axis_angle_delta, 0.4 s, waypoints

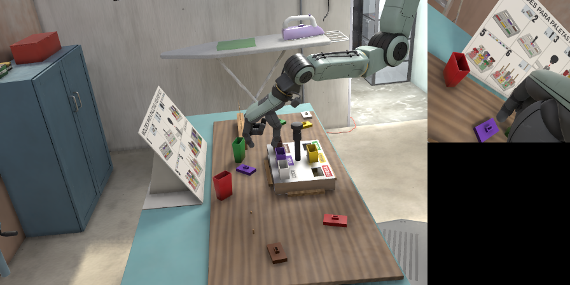R 497 385 136, 1 -8 -100, 97 23 -1, 33, tips 20 20 148, 20 91 150, 8 53 89, -13 49 79. Base. Camera 102 1487 724, 41 -80 -44, -91 -40 -12

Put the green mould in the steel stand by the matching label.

position: 11.8 -7.4 -0.4; rotation: -0.50 -0.09 -0.86 13.8; gripper: 3.3; thumb: 0.0 0.0 0.0; index: 0.0 -0.1 0.0; middle: 0.0 0.0 0.0; ring: 0.0 0.0 0.0
base: 0.0 0.0 0.0
